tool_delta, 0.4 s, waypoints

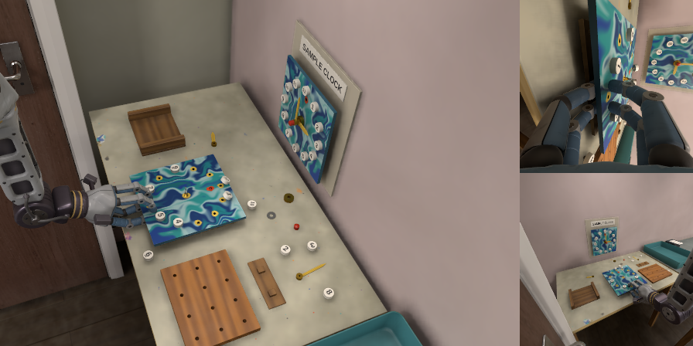R -195 891 709, 83 43 37, 39 -90 18, 5, tips 19 -11 147, 18 10 143, -18 9 143, -18 -11 148. Base. Camera 1723, 5 73 68, 100 -7 0

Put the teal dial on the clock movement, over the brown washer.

R500497499501500500506t500497499i500503500m500503500r500498500
